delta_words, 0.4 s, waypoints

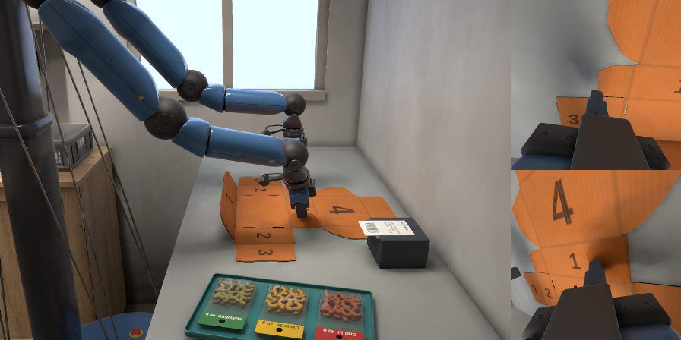R 131 544 1182, 17 89 42, 2 43 -90, 0. L 121 514 1438, 0 100 0, -12 0 -99, 0. Base. Camera 568, 0 33 94, 100 0 0

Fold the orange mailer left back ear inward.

R left 1 down 9 near 1 tipaway 0 open 1 L right 6 down 22 away 13 ccw 7 B500500500
